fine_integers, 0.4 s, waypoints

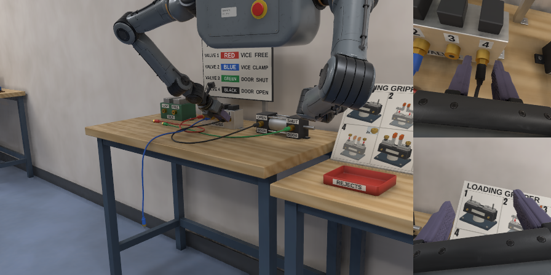R 292 -147 1066, 99 2 17, -4 -93 36, 94. L 407 437 908, 80 -9 -60, -11 -99 0, 34. Base. Camera -1043 -644 1230, 76 62 -22, 62 -78 -4
29192,-14695,106577,18324,3636,21839,9400,40682,43652,90776,27626,-1572,13852,3394,0,0,0

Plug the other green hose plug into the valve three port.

29190,-14689,106669,18325,3634,21840,9400,38651,44588,93776,27580,-1581,13898,3394,27,0,-9
